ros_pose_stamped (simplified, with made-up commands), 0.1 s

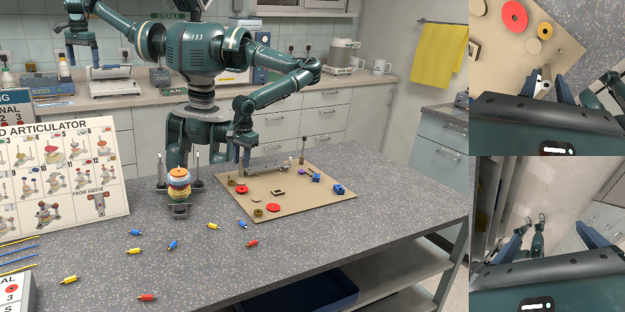R 375 -300 341, 0 0 -100, 0 -100 0, 110. L 373 374 65, -1 0 -100, -32 -95 0, 35. Base. Camera 1385 765 600, -84 -35 -43, -40 92 3
right_pose: {position: {x: 0.3750, y: -0.3005, z: 0.3414}, orientation: {x: -1.000, y: 0.000, z: 0.000, w: 0.001}}
right_gripper: {position: 0.1100}
left_pose: {position: {x: 0.3733, y: 0.3740, z: 0.0650}, orientation: {x: -0.986, y: 0.164, z: 0.003, w: 0.001}}
left_gripper: {position: 0.0349}
base: {forward: 0.0000, left: 0.0000, turn_left: 0.000}

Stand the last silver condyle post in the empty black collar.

right_pose: {position: {x: 0.3751, y: -0.3004, z: 0.3414}, orientation: {x: -1.000, y: 0.000, z: 0.000, w: 0.001}}
left_gripper: {position: 0.0000}
base: {forward: 0.0001, left: 0.0000, turn_left: 0.000}
